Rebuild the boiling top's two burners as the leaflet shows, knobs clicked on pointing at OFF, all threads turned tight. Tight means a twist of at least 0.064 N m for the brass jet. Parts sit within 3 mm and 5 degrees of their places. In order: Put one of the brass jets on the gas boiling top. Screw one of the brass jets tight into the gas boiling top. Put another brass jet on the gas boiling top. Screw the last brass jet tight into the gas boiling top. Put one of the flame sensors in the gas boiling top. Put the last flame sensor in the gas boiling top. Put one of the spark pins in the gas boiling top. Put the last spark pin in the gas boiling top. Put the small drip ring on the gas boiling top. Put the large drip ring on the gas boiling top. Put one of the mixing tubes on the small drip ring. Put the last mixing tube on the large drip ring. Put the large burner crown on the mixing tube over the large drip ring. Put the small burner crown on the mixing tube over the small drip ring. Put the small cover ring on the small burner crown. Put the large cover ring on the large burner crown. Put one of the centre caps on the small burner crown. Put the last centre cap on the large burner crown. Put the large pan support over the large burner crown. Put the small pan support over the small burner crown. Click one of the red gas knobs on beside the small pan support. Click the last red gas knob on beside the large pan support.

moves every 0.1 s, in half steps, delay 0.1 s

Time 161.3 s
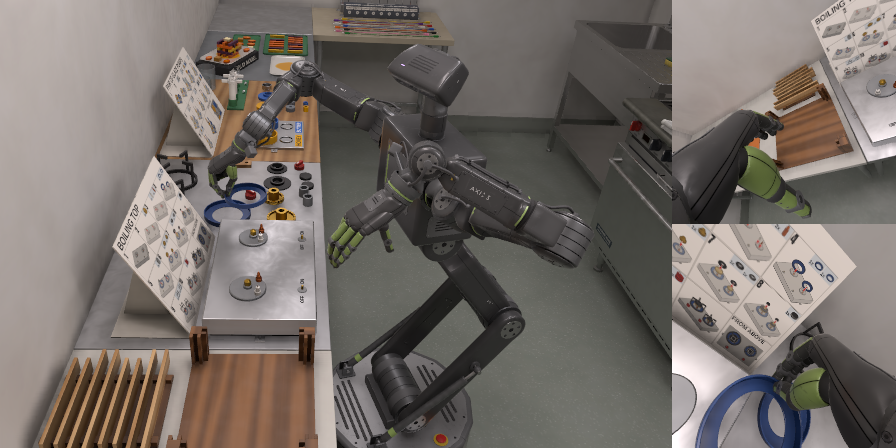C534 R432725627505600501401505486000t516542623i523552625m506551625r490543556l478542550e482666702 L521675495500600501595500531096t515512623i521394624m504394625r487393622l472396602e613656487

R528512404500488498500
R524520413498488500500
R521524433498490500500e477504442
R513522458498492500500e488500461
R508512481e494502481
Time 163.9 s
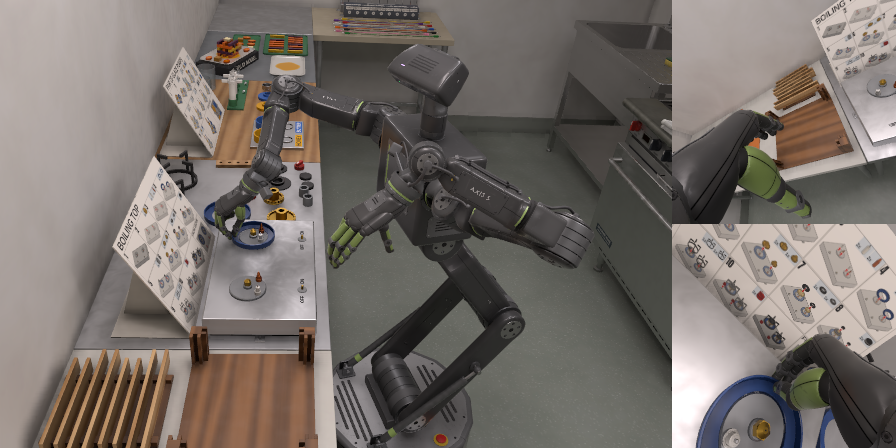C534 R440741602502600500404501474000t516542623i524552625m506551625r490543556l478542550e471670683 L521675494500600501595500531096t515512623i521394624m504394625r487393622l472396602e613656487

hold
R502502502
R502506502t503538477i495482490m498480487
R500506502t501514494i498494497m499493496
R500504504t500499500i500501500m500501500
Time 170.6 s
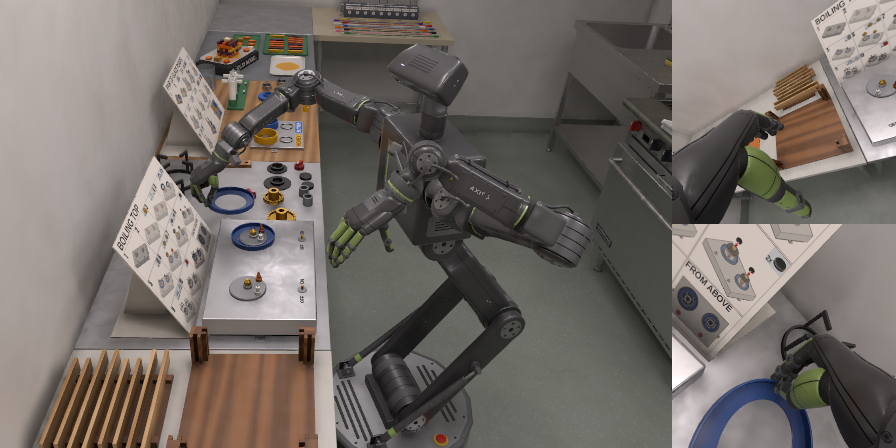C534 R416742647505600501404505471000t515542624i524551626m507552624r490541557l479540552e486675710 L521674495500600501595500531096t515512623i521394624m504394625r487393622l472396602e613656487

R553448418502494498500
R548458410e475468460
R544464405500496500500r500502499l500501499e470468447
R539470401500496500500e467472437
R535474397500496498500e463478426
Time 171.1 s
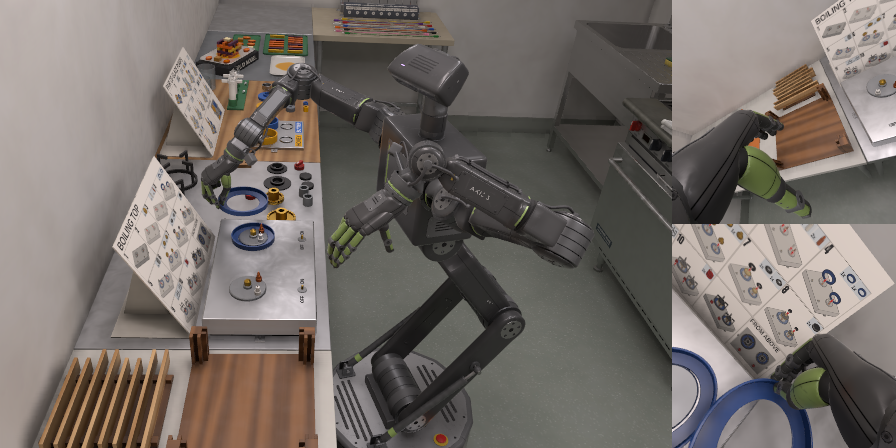C534 R429731623505600502406505466000t515542624i524551626m507552624r490542556l478541551e481668702 L521675495500600501595500531096t515512623i521394624m504394625r487393622l472396602e613656487

R533476398500496498500e465480417
R529480396e471478417
R526484394500496500500
R522486395
R520490393498498500500
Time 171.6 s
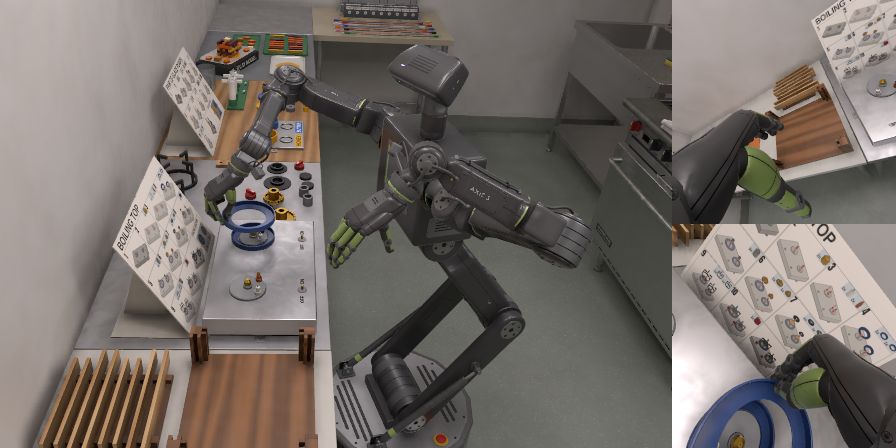C534 R436726594505600503407506463000t515542624i524551626m507552624r490543556l478542551e472662680 L521675494500600501595500531096t515512623i521394624m504394625r487393622l472396602e613656487

R518494395498498500500
R516496394500496500500
R512498392500496500500
R512504392498496500500
R511510398498496500500
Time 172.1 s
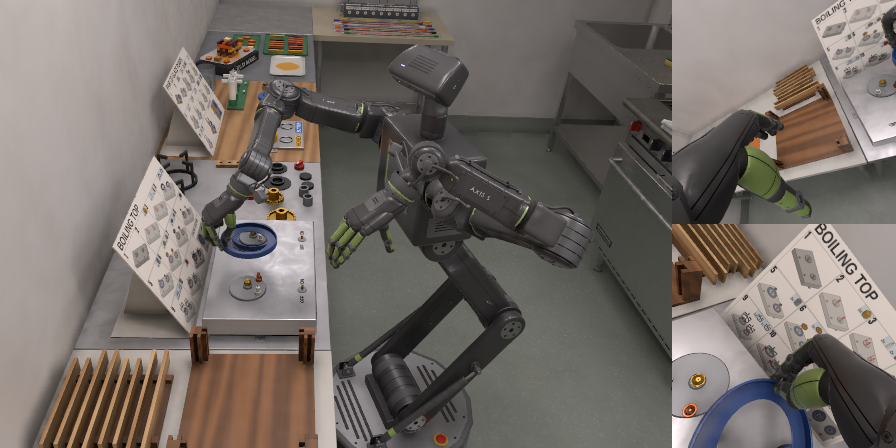C534 R440725565506600503408506461000t515542624i524551626m507552624r490543556l478542551e470662652 L521675494500600501595500531096t515512623i521394624m504394625r487393622l472396602e613656488

R507516401500496500500
R505520417500496500500
R504522443498496502500
R501516472498496502500
R499508492
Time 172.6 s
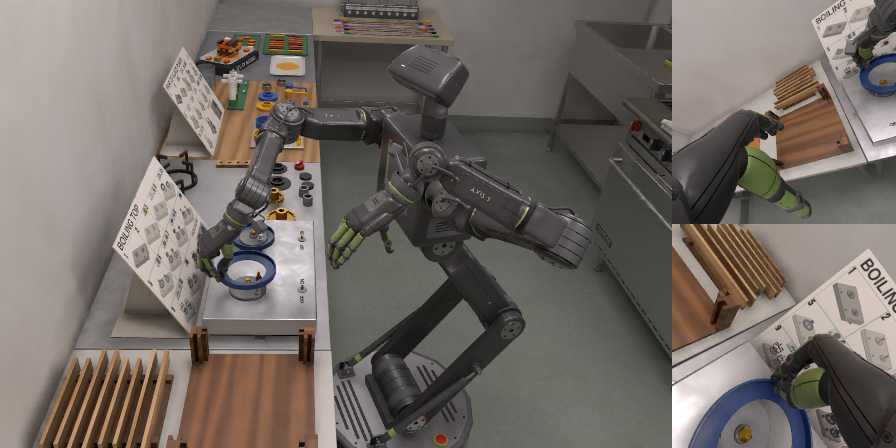C534 R442731542505600503410506457000t515542624i524551626m507552624r490543556l478542551e474669629 L521675494500600501595500531096t515512623i521394624m504394625r487393622l472396602e613656488

hold
hold
R502496504
R504502500e499514494
R507514493502500498500e502530484
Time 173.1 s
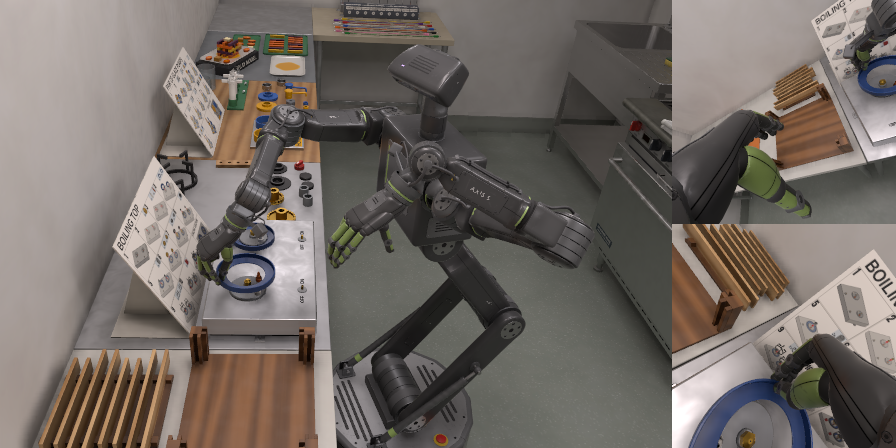C534 R442732542505600502410505457000t515542624i524551626m507552624r490543556l478542551e474670627 L521675494500600501595500531096t515512623i521394624m504394625r487393622l472396602e613656488

R509528491e502544486
R508534495502500498500e501550492
R502530502e500542498
R502524504e500530498
R502510504
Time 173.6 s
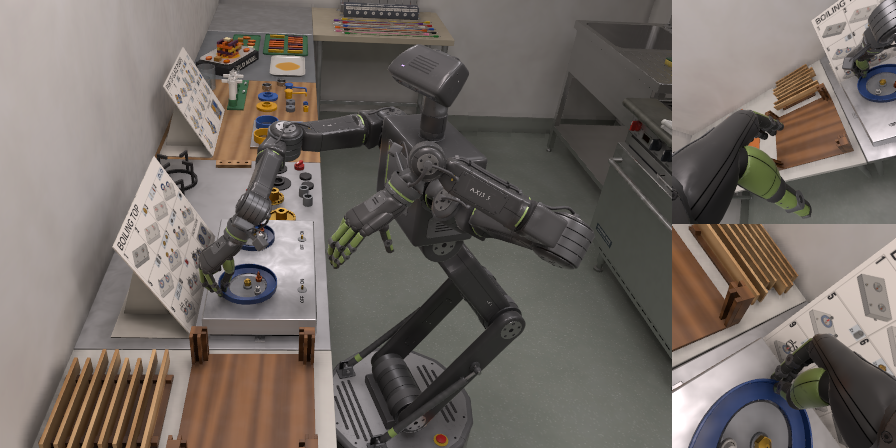C534 R443740540507600504410507457000t515542624i524551626m507552624r490543556l478542551e474680626 L521675494500600501595500531096t515512623i521394624m504394625r487393622l472396602e613656488

hold
hold
hold
R500498502
R500500502
R502504502e502514500
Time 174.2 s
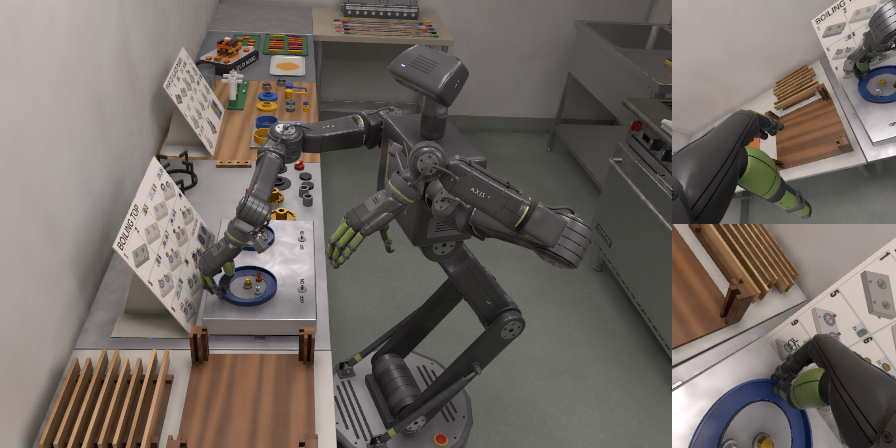C534 R443741540506600504410507457000t515542624i524551626m507552624r490543556l478542551e474682626 L521675494500600501595500531096t515512623i521394624m504394625r487393622l472396602e613656488

R502506504t504529486i495485493m499488494e502518496
R502504504t500499500i500499500m500499500e502518498
R500500502t500498500i500502500m499502500e502510500
Rt499497499i500504500m498504499e502508500
Rt500493499i499510499m500509500r500499502l500499501
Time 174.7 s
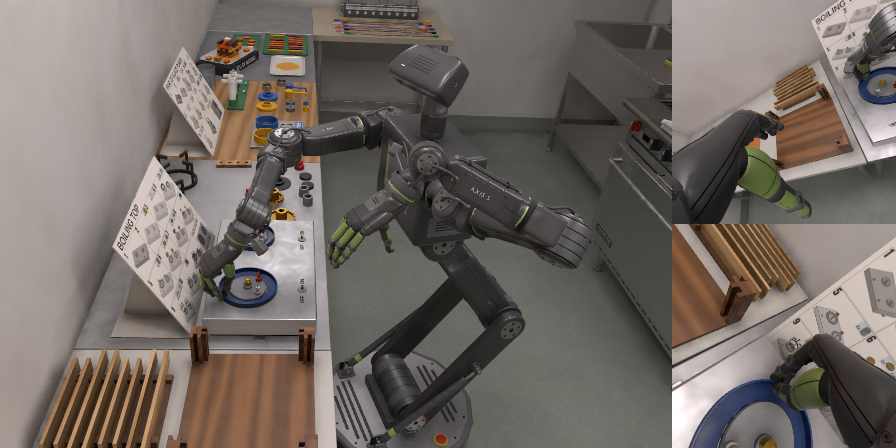C534 R443742540506600503410507457000t515539624i525552626m508553625r490543556l478542551e474686626 L521675495500600501595500531096t515512623i521394624m504394625r487393622l472396602e613656488

Rt500493500i500513500m499509501r500497503l501497503
Rt500495500i501514499m499503501r500498506l501498505
Rt500499500i500507498r500499504
R500488504l500500502
R500472504t500501500i499499499r500500502l500500503
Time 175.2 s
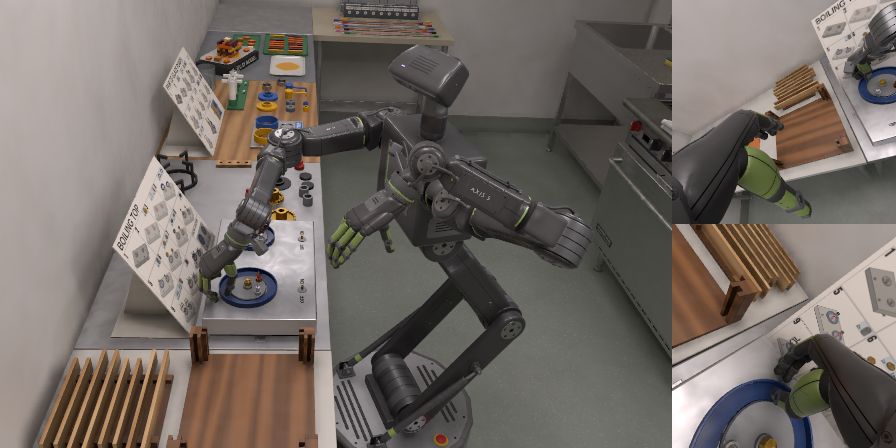C534 R443743540507600504410508457016t515532624i524565625m506561625r490540561l479539555e474686626 L521675494500600501595500531096t515512623i521394624m504394625r487393622l472396602e613656488

R504460520t500501501i500496501
R509460547r500500502l500500503
R510460575i500497501r500500502
R513460595r500500502l501500501
R514460605r500500502
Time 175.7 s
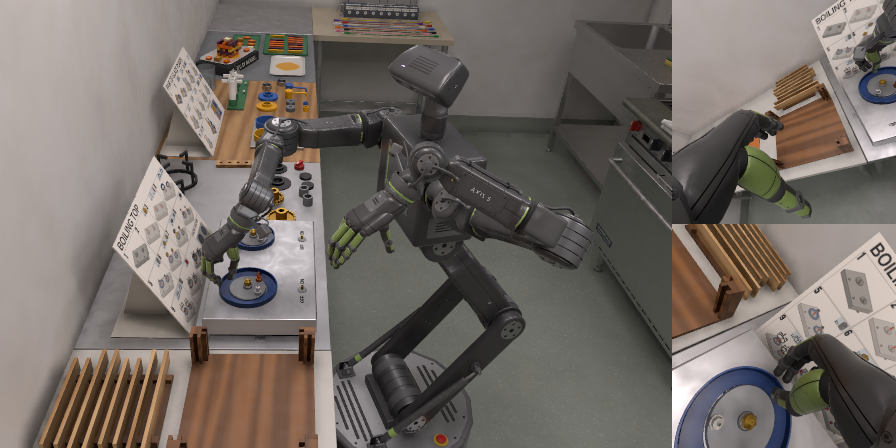C534 R444734549506600504410507457013t515533625i524561625m506560625r490540564l478539559e470680636 L521675494500600501595500531096t515512623i521394624m504394625r487393622l472396602e613656488

R518464605i500499500
R520470606
R520478608
R520484610
R522494610
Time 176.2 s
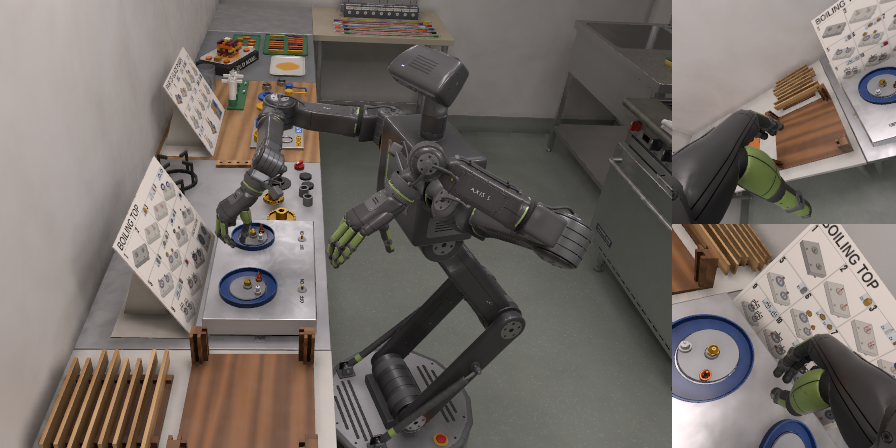C534 R449726577506600503410507457012t515533625i524560625m506560625r490540566l479539559e467675664 L521675494500600501595500531096t515512623i521394624m504394625r487393622l472396602e613656488

R522506608
R520518602
R516524587
R511524561
R506516536
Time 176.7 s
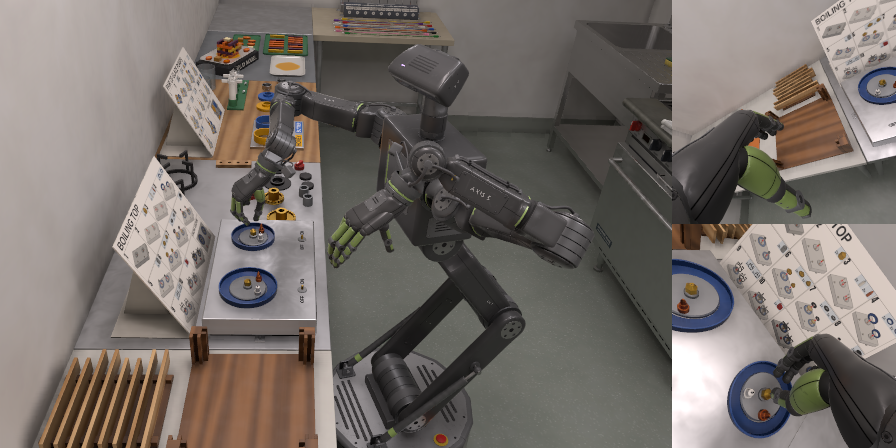C534 R454728604506600503410507457012t515533625i524560625m506560625r490540566l479539559e473677690 L521674495500600501595500531096t515512623i521394624m504394625r487393622l472396602e613656487

R502506516
hold
hold
hold
B497503500
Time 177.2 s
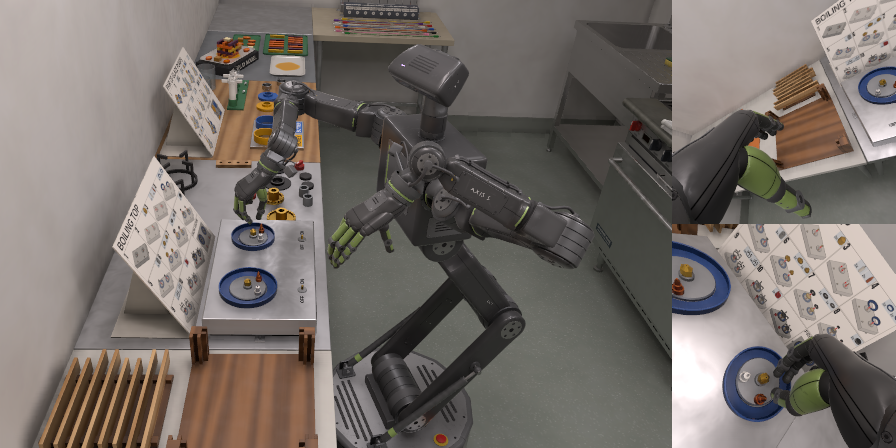C534 R454731608506600504410507457012t515533625i524560625m506560625r490540566l479539559e475679695 L521675494500600501595500531096t515512623i521394624m504394625r487393622l472396602e613656487

B488510501
B476520502
B465528504
B459533504
B459533504
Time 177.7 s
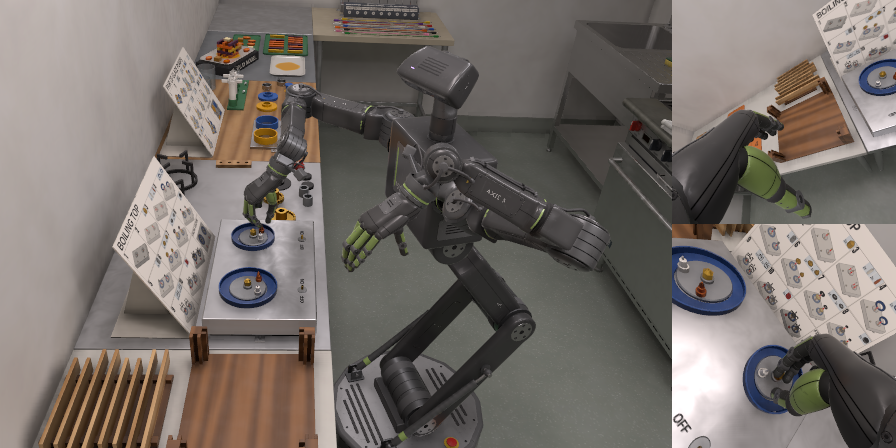C534 R464731604507600503410508457012t515533625i524560625m506560625r490540566l479539559e486678690 L531674491501600500595499532096t515512623i521394624m504394625r487393622l472396602e625657483

B465529503
B475520503
B488510502
hold
hold
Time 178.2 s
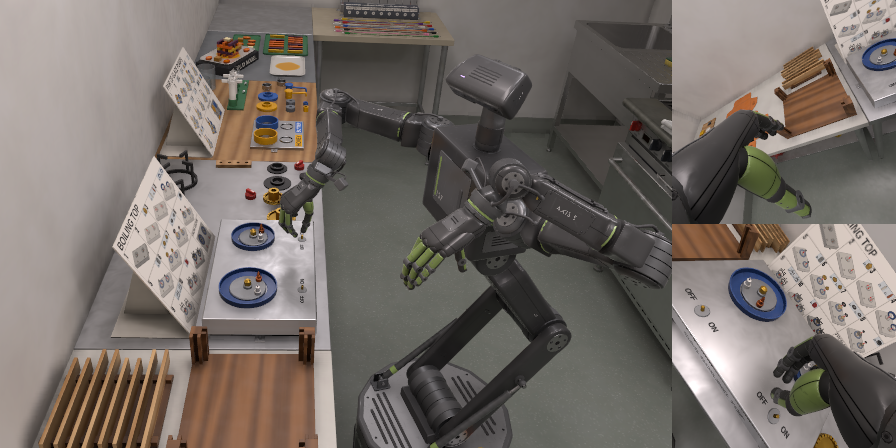C534 R486730594506600504411507455012t515533625i524560625m506560625r490540566l479539559e505679682 L556674481499600501594500533096t515512623i521394624m504394625r487393622l472396602e645655477

R496502500
hold
hold
hold
hold
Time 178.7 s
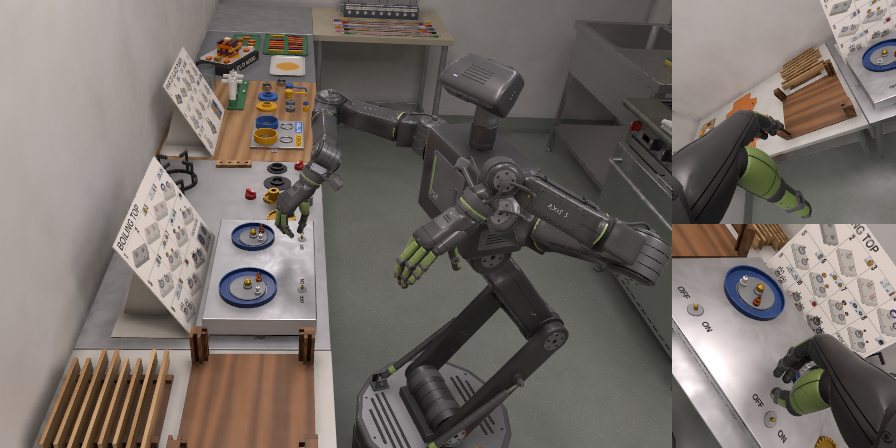C534 R484731594506600504411507455012t515533625i524560625m506560625r490540566l479539559e504679681 L553674482500600501594500533096t515512623i521394624m504394625r487393622l472396602e645656477

hold
hold
R501502524500504500500t500498500i500502500m500502500
R503504548500512502500t500487500i500514500m500514500
R504510574498520502500
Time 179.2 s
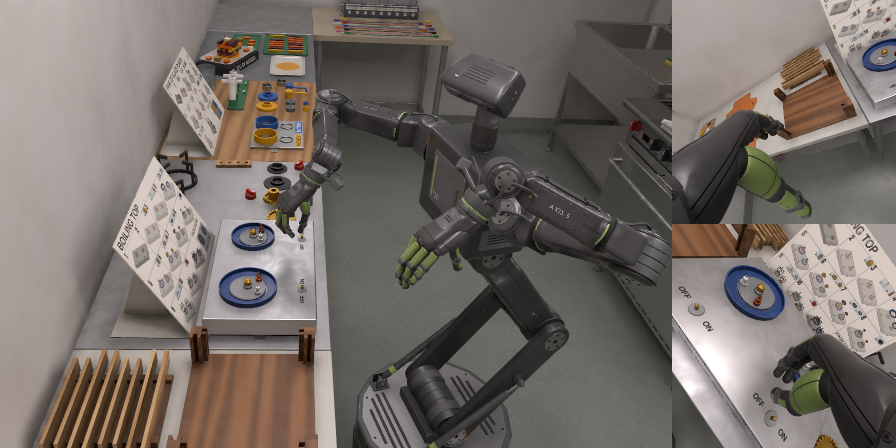C534 R484731596506600504410507456013t515533625i524560625m506560625r490540566l479539559e504679683 L553675482500600501594500533096t515512623i521394624m504394625r487393622l472396602e645656477

R502514592498526502500
R502516604498532502500
R502514606498534502500
R504514606500534502500
R504514606500536504500
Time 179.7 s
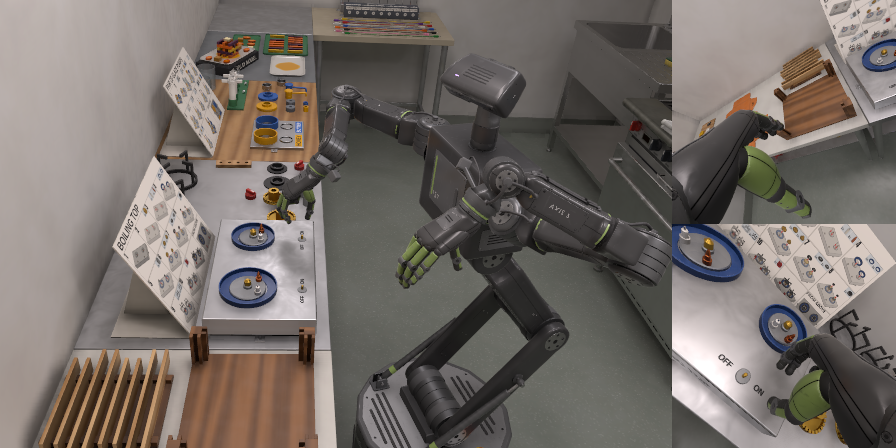C534 R484735620505600501402505480039t515520625i524574625m506574625r490540566l479539559e517682701 L553674482500600501594500533096t515512623i521394624m504394625r487393622l472396602e645656477

R502512604500538504500
R502510604500536502500
R502510606500536502500
R502512604502536504500
R500512605502538504500
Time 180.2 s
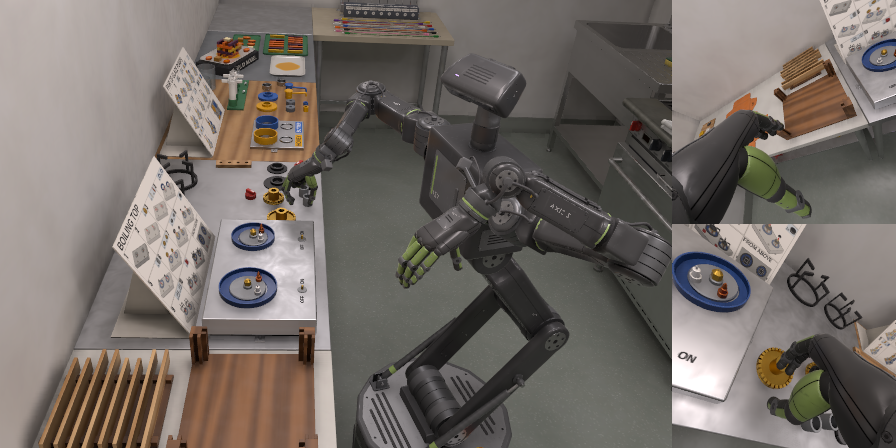C534 R485738648502600499401502514039t515520625i524574625m506574625r490540566l479539559e537683717 L553674482500600501594500533096t515512623i521394624m504394625r487393622l472396602e645656477

R499512603502536504500
R499516603502536504500
R499520601502536502500e556498518
R499526597502536502500e548502513 Le500500500
R496528589502532504500e535502508
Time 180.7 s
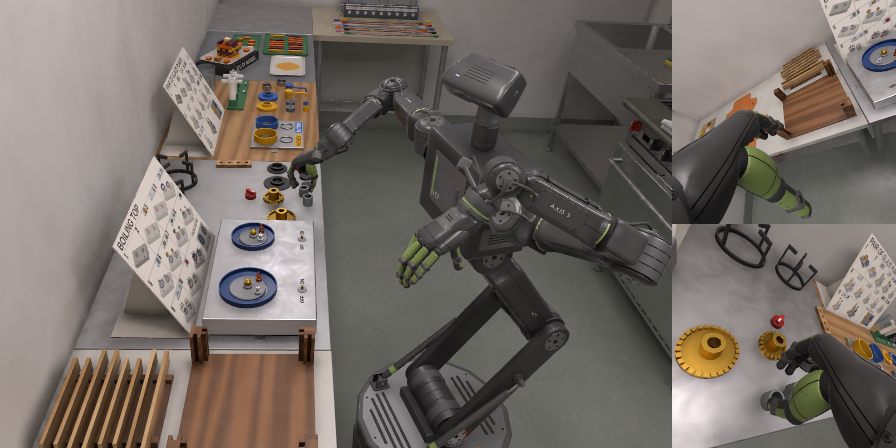C534 R485743677499600501411499547039t515520625i524574625m506574625r490540566l479539559e555682724 L553674482500600501594500533096t515512623i521394624m504394625r487393622l472396602e645656477

R496526569502526504500
R499522544502518500500
R498510520
hold
R498498498500500502500
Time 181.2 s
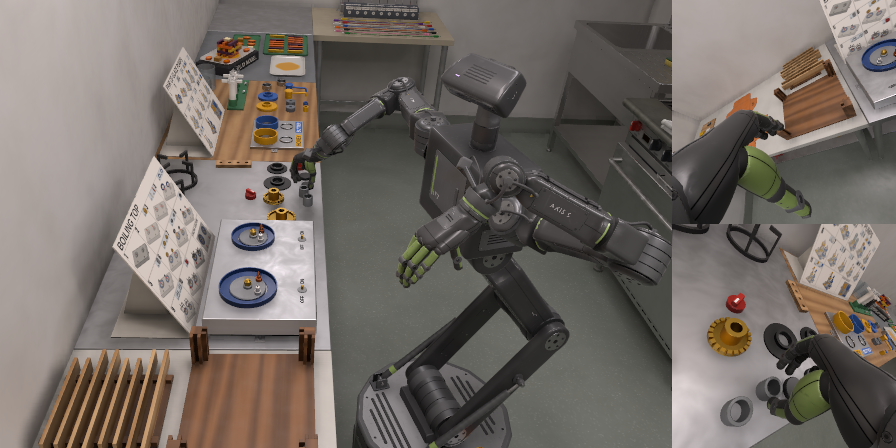C534 R484749693498600502423497564039t515520625i524574625m506574625r490540566l479539559e561682725 L553674482500600501594500533096t515512623i521394624m504394625r487393622l472396602e645656477

R500498498
hold
hold
hold
R498500498
R496500496
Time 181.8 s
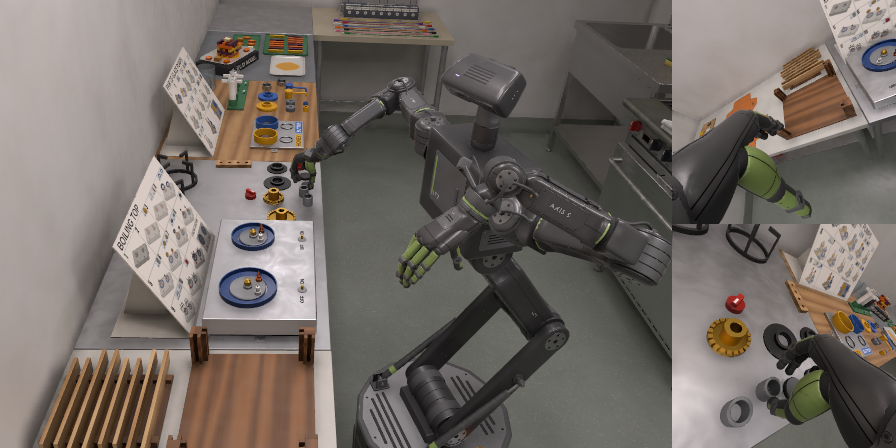C534 R484749693497600502423496564039t515520625i524574625m506574625r490540566l479539559e561682725 L553674482500600501594500533096t515512623i521394624m504394625r487393622l472396602e645656477

hold
hold
hold
R502510502
R504520502
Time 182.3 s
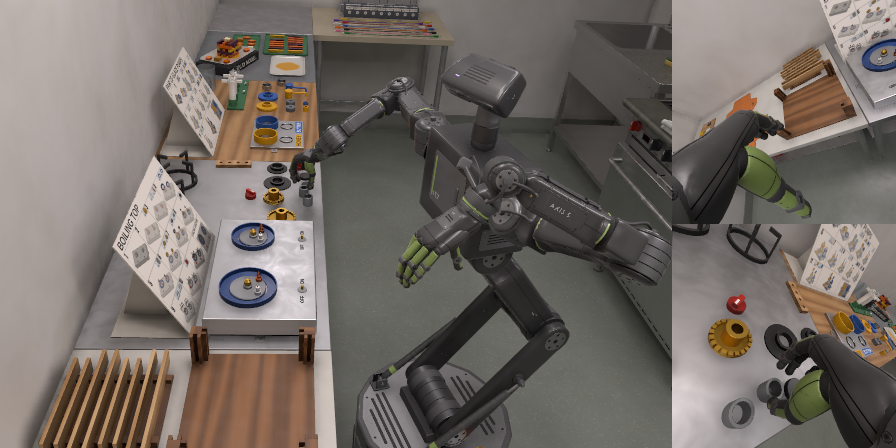C534 R484749692497600502423496564039t515520625i524574625m506574625r490540566l479539559e560682725 L553674482500600501594500533096t515512623i521394624m504394625r487393622l472396602e645656477

R502522502
R500520500t500507500i500495500m500496500
R500514498
R500508498t500506500i500495500m500496500
R500502500t500506499i500495500m500496500
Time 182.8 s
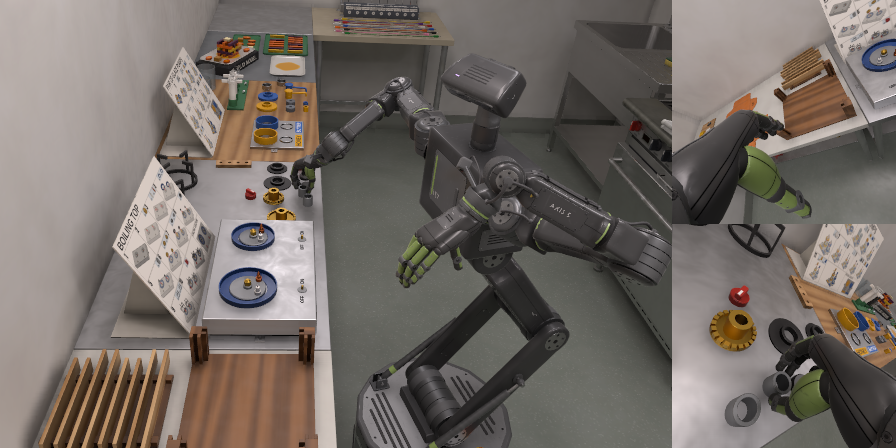C534 R484755692497600502423496564029t515526625i524570625m506570625r490540566l479539559e559682725 L553674482500600501594500533096t515512623i521394624m504394625r487393622l472396602e645656477

Rt500500499i500495500m500496500
Rt500501500i500499500m500501500
Rt501508498i499498499m500498499r500500499l500500499
Rt502516496i499495498m500495498r500500497l500500497
Rt501513497
